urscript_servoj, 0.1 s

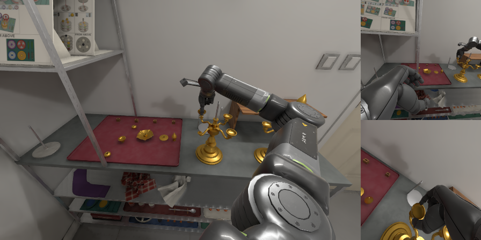R joints 96 91 -80 102 60 -91 63, 388 -586 241, -3 0 -100, 56 -83 -2, 23, tips 15 20 124, 15 72 126, 7 45 63, -10 42 56, -22 42 51. L joints 82 56 -55 101 122 -62 17, 438 123 365, -30 -63 -71, -78 59 -20, 40, tips 15 -20 124, 21 -74 125, 4 -74 125, -12 -75 122, -27 -77 109. Torso joints 324. Base. Head -47 33. Camera 62 -67 584, 56 -61 -56, -73 -68 1
servoj([1.6823, 1.5805, -1.3906, 1.7885, 1.0460, -1.5843, 1.0958]) # right
rq_move(193) # right
set_thumb([0.015, 0.020, 0.124]) # right
set_index([0.015, 0.072, 0.126]) # right
set_middle([0.007, 0.045, 0.063]) # right
set_ring([-0.010, 0.042, 0.056]) # right
set_little([-0.022, 0.042, 0.051]) # right
servoj([1.4331, 0.9749, -0.9657, 1.7547, 2.1280, -1.0907, 0.2965]) # left
rq_move(150) # left
set_thumb([0.015, -0.020, 0.124]) # left
set_index([0.021, -0.074, 0.125]) # left
set_middle([0.004, -0.074, 0.125]) # left
set_ring([-0.012, -0.075, 0.122]) # left
set_little([-0.027, -0.077, 0.109]) # left
set_torso([0.324])
set_base([0.000, 0.000, 0.0000])
set_head([-0.8189, 0.5769])

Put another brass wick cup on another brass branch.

servoj([1.6714, 1.5770, -1.3975, 1.7854, 1.0450, -1.5810, 1.0996]) # right
rq_move(234) # right
set_thumb([0.016, 0.032, 0.122]) # right
set_index([0.016, 0.060, 0.124]) # right
set_ring([-0.011, 0.043, 0.056]) # right
set_thumb([0.015, -0.019, 0.124]) # left
set_base([0.000, 0.000, 0.0002])
